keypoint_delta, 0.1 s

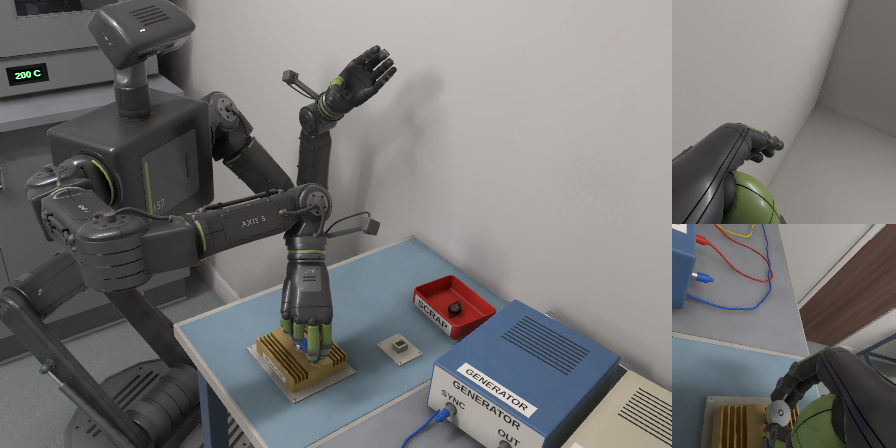R 4 688 753, 0 100 0, 10 0 -99, 18, tips 15 30 124, 24 63 125, 6 63 125, -10 43 56, -22 42 51. L 54 364 1109, 3 -33 -94, -67 69 -26, 96, tips 15 12 123, 21 -106 124, 4 -106 125, -13 -107 122, -28 -104 102. Base. Camera 756, 3 52 85, 100 -5 0

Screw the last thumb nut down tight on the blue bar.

R500499501506500486492500513t501500500i501500500m500499500r500500500l501500500 L500500501500500500500499500t500500500i500500500m500500500r500500500 B500500500
